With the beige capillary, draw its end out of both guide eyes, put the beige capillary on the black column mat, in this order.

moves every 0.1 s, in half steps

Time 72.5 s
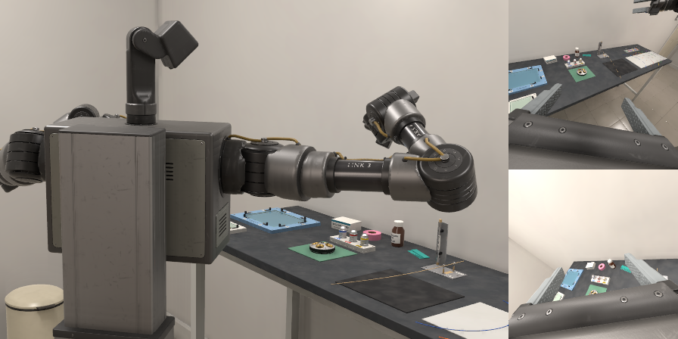C510 R589558709528524593587535464110e592562592 L454587754592540500496509401110e340590740

hold
R502510501497502501500
R506526502492506503500
R509550504484512507500
R513572505477518510460
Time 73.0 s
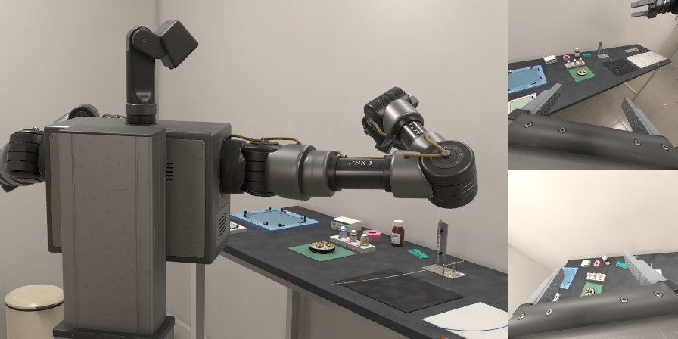C510 R590564710533531589584535457103e594561595 L454587754592540500496509401110e340590740

R515588506471520512460
R517596505470522511460e525484577
R516582504474520511460e521488571
R510556502482514508466
R506536500488510504500
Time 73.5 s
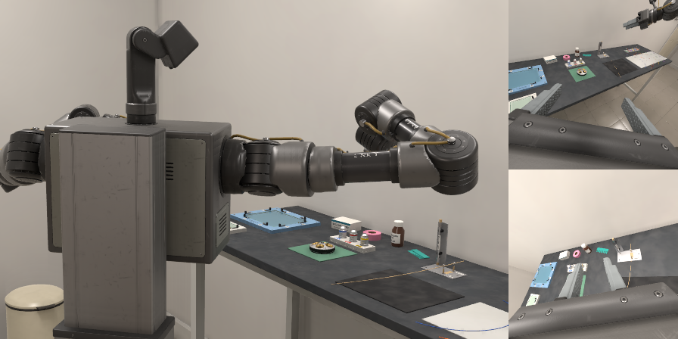C510 R594583711541551575573531439033e599558610 L455587754592540500496509401110e340590740

R504528500490508503500e508504533
R504530500490508504500e507498526
R506530500490508504500e503488519
R504528501491506505500e501488518
R504530500490508504500e503486519
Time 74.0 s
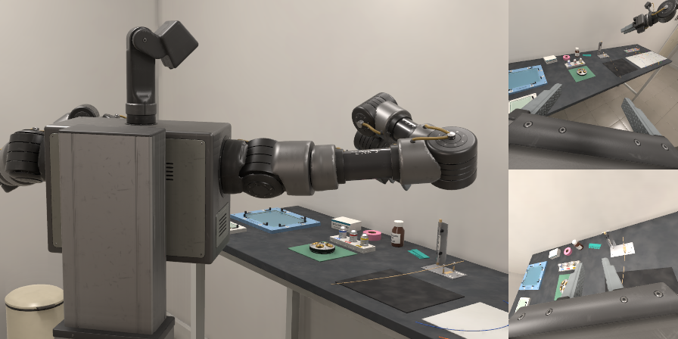C510 R595590711543559568568528432033e600557617 L454587754592540500496509401110e340590740

R504532500490508504500e503482520
R507536499490508504500e497468518
R506534502490508504500
R504532501490508504500
R504536501487508506500
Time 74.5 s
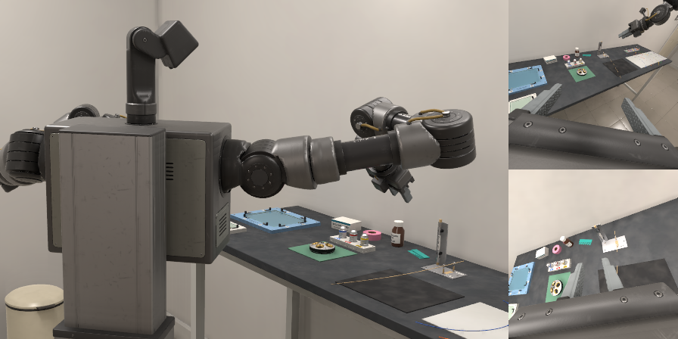C510 R596598711546566559562524425033e599548621 L455587754592540500496509401110e340590740

R508554501482512508500e484424545
R513576501477518510500e480416572
R513590501471522512500e478428597
R512594503469522513500
R510592502471520514500
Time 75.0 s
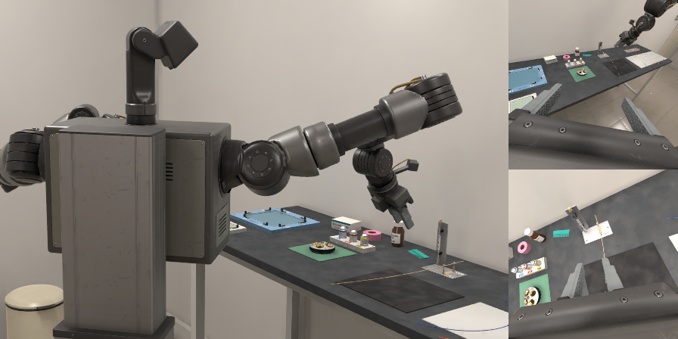C510 R599618712547581535547511412033e595531640 L454587754592540500496509401110e340590740

R511588500471520514500
R509572499476518512500
R506552500484512509500
R503528499492506503500
hold
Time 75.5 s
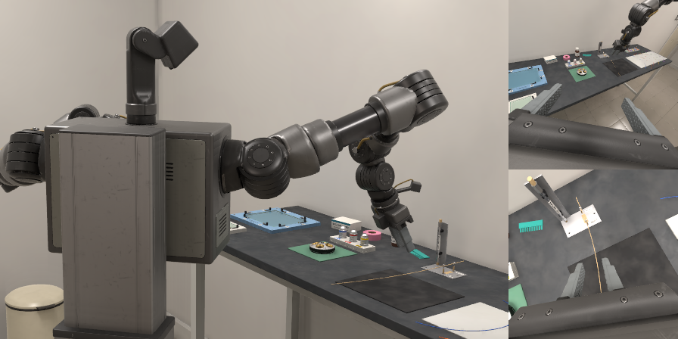C510 R601632712544588517536500407033e591531658 L454587754592540500496509401110e340590740

R499500497
R498498499500500500500
R500500500
R502508501499500502500
R508526501
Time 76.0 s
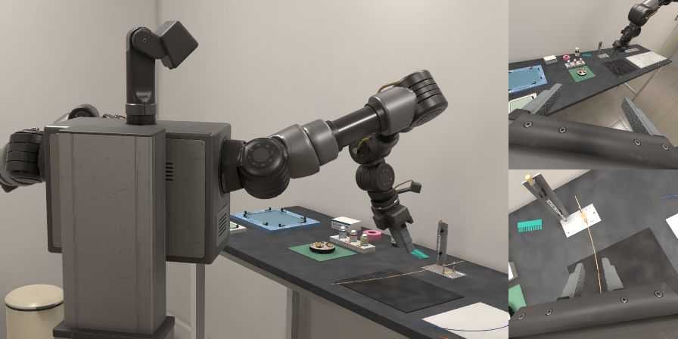C510 R601633712544588517536500407033e591531659 L454587754592540500496509401110e340590740

R513544501499500504500
R518558503499502504500
R519560506499502504478
R517552505
R514540503499500502500
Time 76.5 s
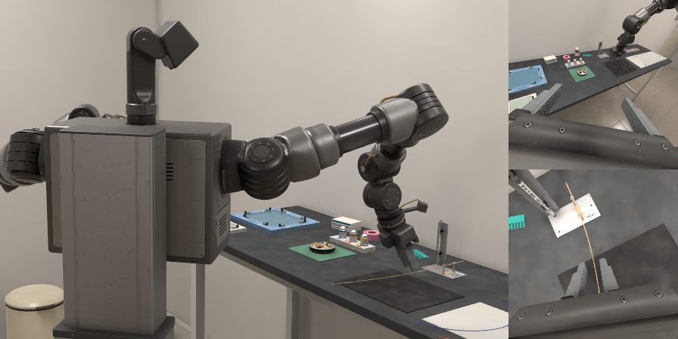C510 R605645713542590515535500406025e593539663 L455587754592540500496509401110e340590740

R512532503
R509524504
R506512502
hold
R500498500
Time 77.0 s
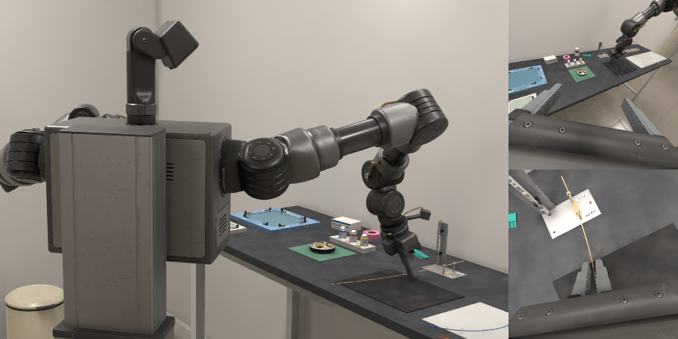C510 R607650714541590515535500406011e593542664 L455587754592540500496509401110e340590740

hold
R500500500500500500497
R500500500
hold
R500498500500500500497
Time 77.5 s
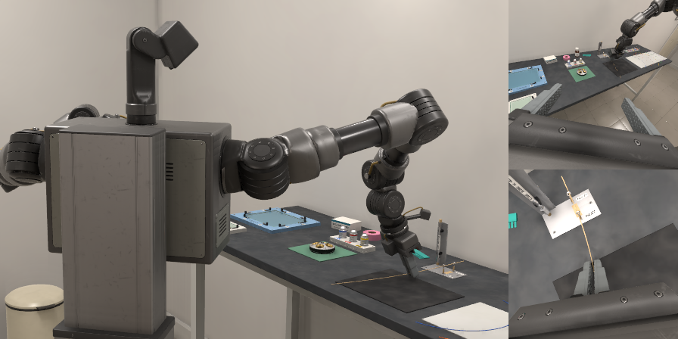C510 R607650714541590515535500407001e593542664 L455587754592540500496509401110e340590740

hold
hold
R498500499
R489500496
R478498491
R465496486499502502500
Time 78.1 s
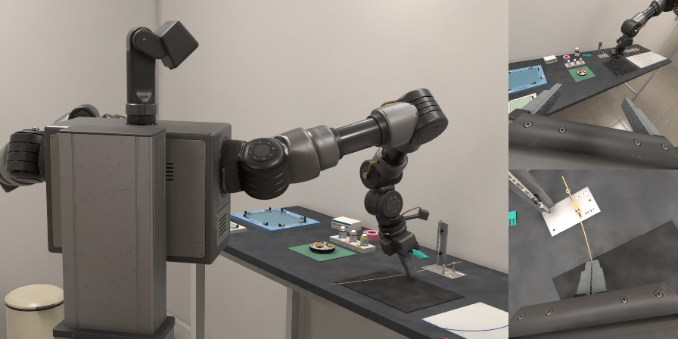C510 R605650713541590515535500407000e593542664 L455587754592540500496509401110e340590740

R457494483
R452494481499502502500
R452494481499502502500
R452494481
R452494481499502502500
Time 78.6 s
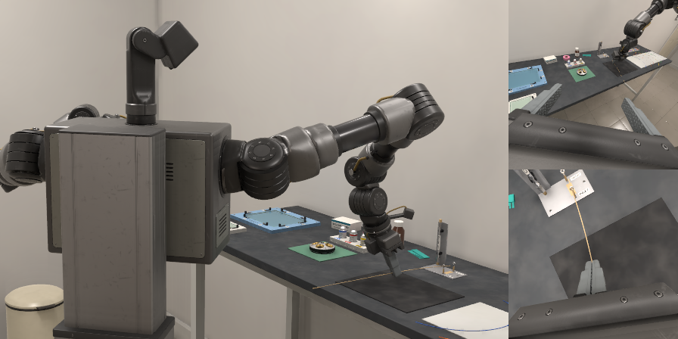C510 R594648708540590514534500406000e591539667 L455587754592540500496509401110e340590740

R453496479499502504500
R455496482
R464496483499502502500
R472498489
R485498494
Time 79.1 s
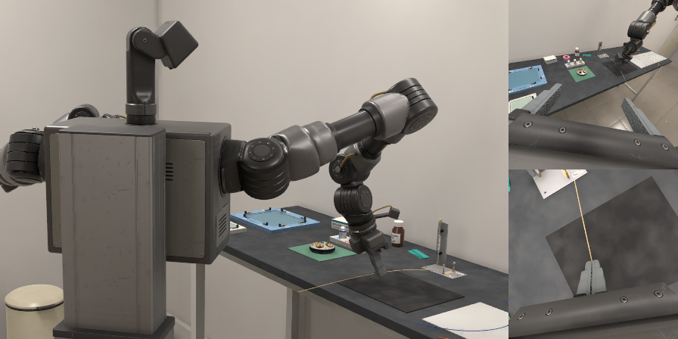C510 R584647704539591513532500405000e588537671 L454587754592540500496509401110e340590740

hold
hold
R501500498
hold
hold
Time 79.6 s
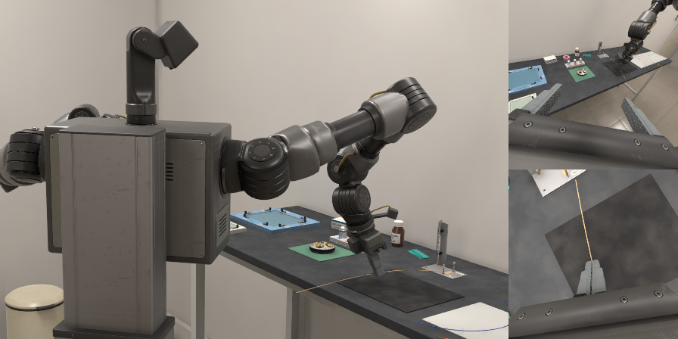C510 R583647704539591513532500405000e588536672 L455587754592540500496509401110e340590740

hold
hold
hold
hold
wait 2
R503490497500506500500
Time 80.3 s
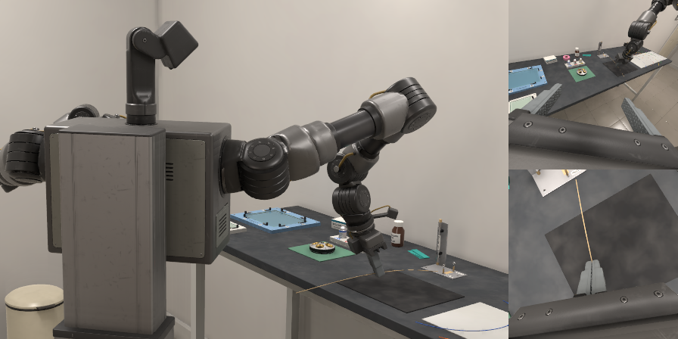C510 R583647704539591513532500405000e588536672 L454587754592540500496509401110e340590740

R507480494500512500500
R513472490499520502500
R519472484499526502500e504486478
R526480478499532502500
R532492474501534503500
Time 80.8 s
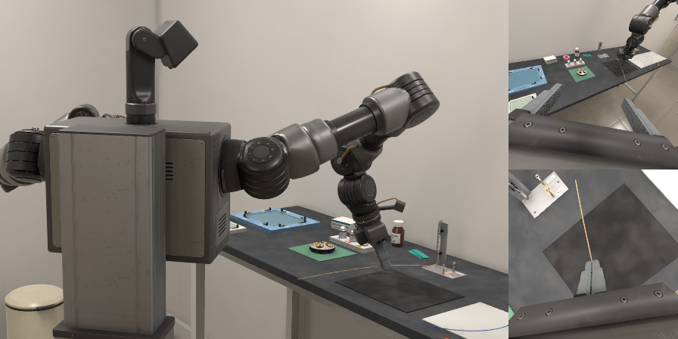C510 R588642700539592505512500401000e589533668 L454587754592540500496509401110e340590740

R535502473499534502500
R536504474499534502500
R535506471500534500500
R535506473500532500500
R529508477500528500500
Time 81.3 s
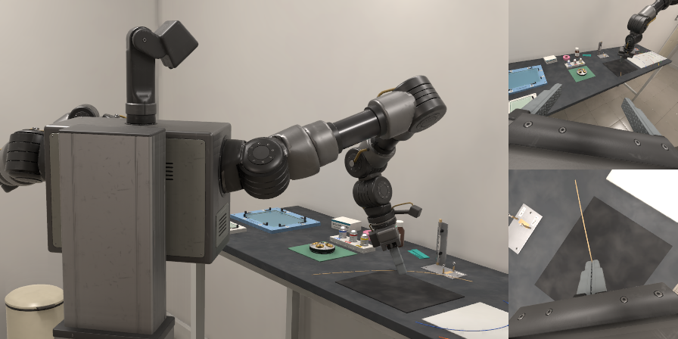C510 R596643694538592495486500401000e592535662 L454587754592540500496509401110e340590740

R522514483499522502500
R513522488499516502500
R509528493500512500500
R505530493500508500500
R504528495
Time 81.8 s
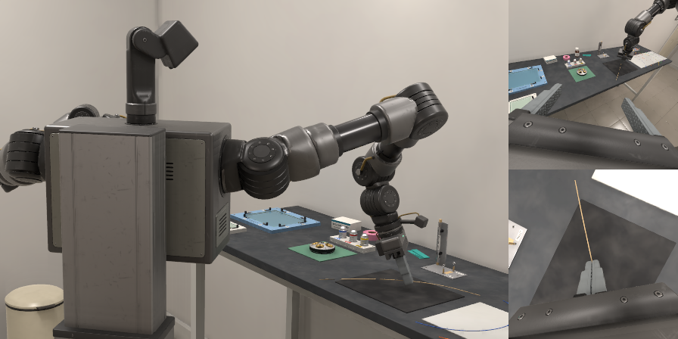C510 R600649691536593489472500404000e593538663 L454587754592540500496509401110e340590740

R501518498500502500500
R500508500
hold
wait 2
R500500500500500500527
hold
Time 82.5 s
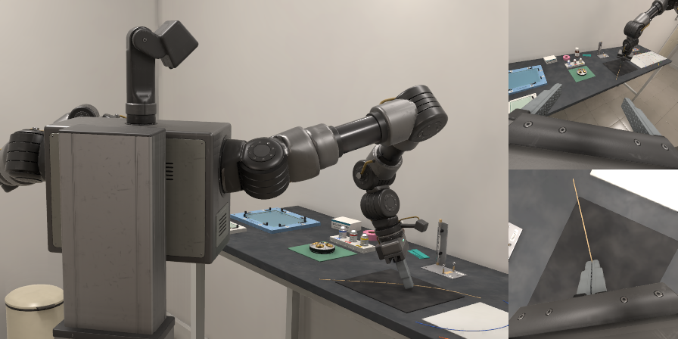C510 R600651691536593489472500404000e593540664 L454587754592540500496509401110e340590740

hold
hold
hold
hold
R498490499
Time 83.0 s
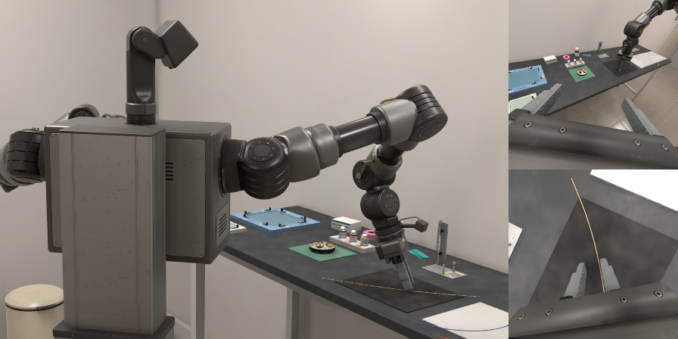C510 R600651691536593489472500404027e593540664 L454587754592540500496509401110e340590740

R493476501
R485454505
R476434506
R473420508
R473416508
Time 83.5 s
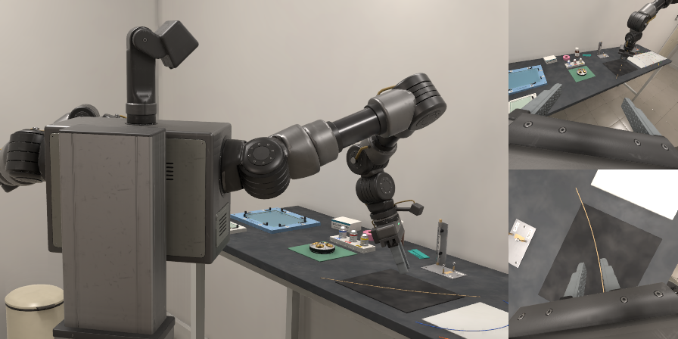C510 R596638692536593489472500404027e591532662 L455587754592540500496509401110e340590740

R475426507e473438493
R481442505e470442499
R488462504e478460500
Re492484499
hold
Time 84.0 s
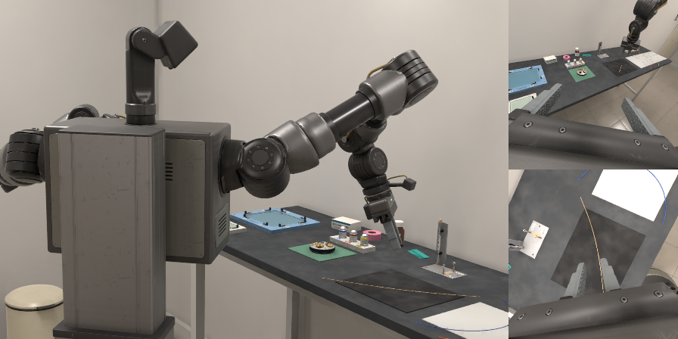C510 R591626693536593489472500404027e585521660 L454587754592540500496509401110e340590740

hold
hold
hold
hold
hold
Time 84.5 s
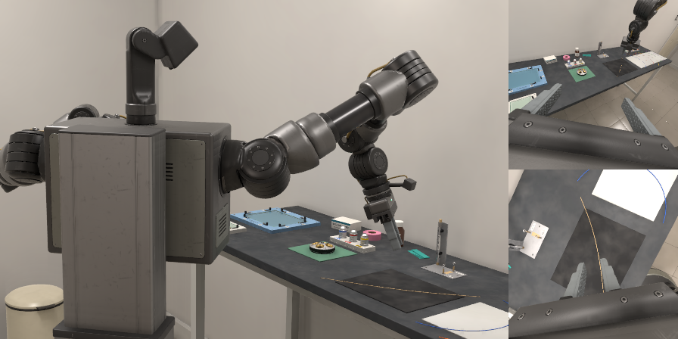C510 R592626693536593489472500404027e585521661 L454587754592540500496509401110e340590740

hold
hold
hold
hold
hold
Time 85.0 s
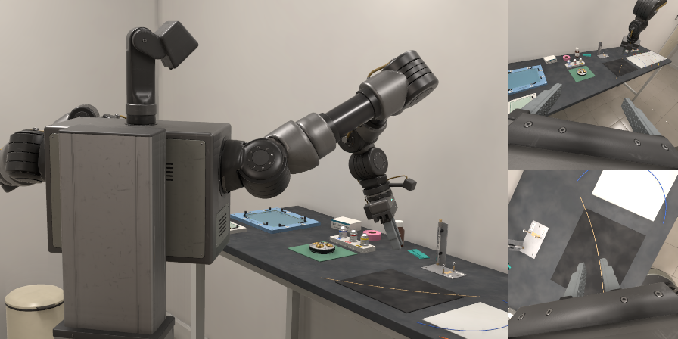C510 R592626693536593489472500404027e585521661 L454587754592540500496509401110e340590740

done
